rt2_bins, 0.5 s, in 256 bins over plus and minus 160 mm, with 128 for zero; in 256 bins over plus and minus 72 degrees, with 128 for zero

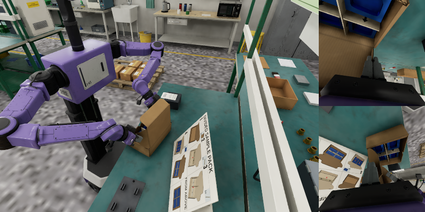R 520 -162 176, 22 59 -77, -96 29 -5, 0. L 514 100 148, 69 4 -72, -7 100 -1, 6. Base. Camera 861 -582 820, -37 68 -63, 88 47 0

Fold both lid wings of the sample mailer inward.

0 123 140 128 129 130 110 255 128 128 128 128 128 128 255 128 128 128
